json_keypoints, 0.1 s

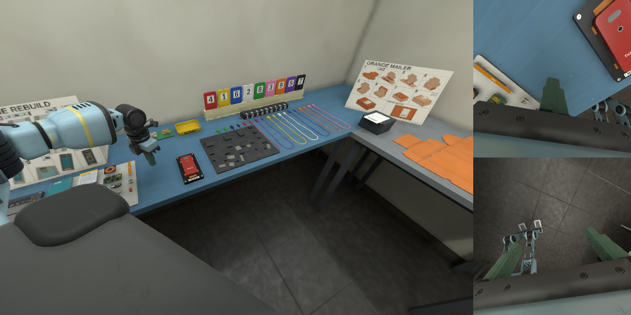R 335 -384 1141, 0 0 -100, 0 -100 0, 110. L 428 579 888, 0 0 -100, -1 -100 0, 0. Base. Head 29 43. Camera 155 39 1379, 64 35 -68, 48 -88 0
{"right": {"points": [334.5, -384.0, 1261.4, 334.7, -319.3, 1141.2, 334.8, -449.3, 1141.6]}, "left": {"points": [427.9, 579.3, 1007.7, 427.9, 569.1, 887.7, 428.1, 589.1, 887.6]}, "base": [0.0, 0.0, 0.000], "head": [0.499, 0.751]}

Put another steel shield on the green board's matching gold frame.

{"right": {"points": [334.6, -383.6, 1261.4, 334.8, -319.0, 1141.2, 334.9, -449.0, 1141.7]}, "left": {"points": [434.9, 570.6, 1006.7, 433.9, 549.4, 886.7, 436.1, 591.4, 886.6]}, "base": [0.1, 0.2, 0.000]}
